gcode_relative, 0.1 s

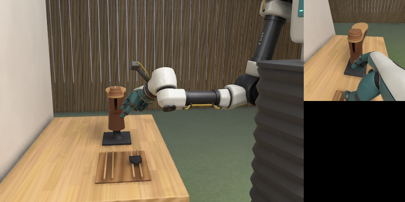R 482 -397 169, 59 -28 -76, -31 -95 11, 58, tips 15 11 124, 23 83 125, 6 83 125, -10 40 66, -21 39 60. Base. Camera 731 650 420, -31 -93 -20, -95 32 0

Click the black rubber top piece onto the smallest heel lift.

G91 G1 X-2.2 Y17.0 Z-18.6 A2.5 B6.5 C1.3 S57.8
